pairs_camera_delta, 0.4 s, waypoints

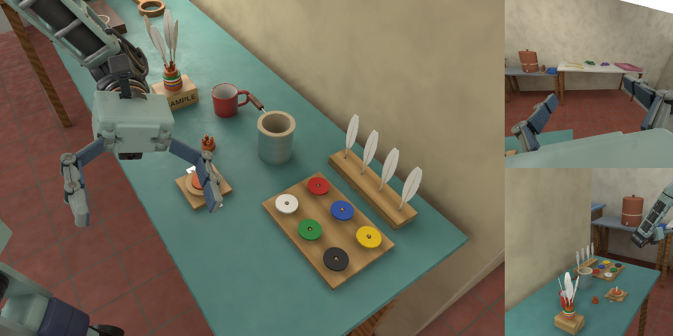R -110 52 421, 36 75 -56, -87 4 -50, 138. Base. Camera 693, 0 -66 -75

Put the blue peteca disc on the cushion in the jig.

position x=+70 y=+62 z=+83 rotation rx=+20.1 ry=-11.9 rz=+3.2 | base forward=+0 left=+0 turn_left=+0.0
